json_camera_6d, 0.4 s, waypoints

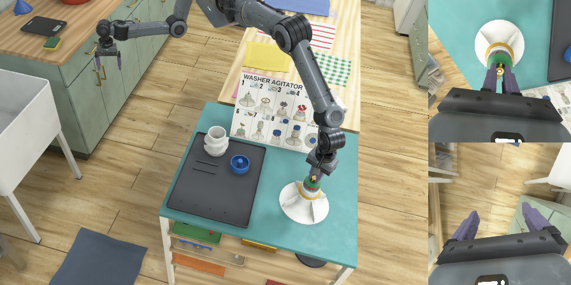R -544 -393 1861, -7 76 65, -99 5 -16, 94. L 372 128 1320, -5 66 75, -74 -53 42, 17. Base. Camera 1238, 4 -66 -75
{"right": {"position": [-0.544, -0.393, 1.861], "rotation": [0.158, 0.649, -0.744, -0.985, 0.052, -0.164], "gripper": 0.094}, "left": {"position": [0.372, 0.128, 1.320], "rotation": [-0.669, 0.539, -0.511, -0.742, -0.527, 0.415], "gripper": 0.017}, "base": [0.000, 0.000, 0.000]}

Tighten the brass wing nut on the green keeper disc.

{"right": {"position": [-0.544, -0.393, 1.861], "rotation": [0.158, 0.649, -0.744, -0.985, 0.052, -0.164], "gripper": 0.094}, "left": {"position": [0.372, 0.128, 1.320], "rotation": [-0.997, -0.078, 0.007, 0.063, -0.750, 0.658], "gripper": 0.007}, "base": [0.000, 0.000, 0.000]}
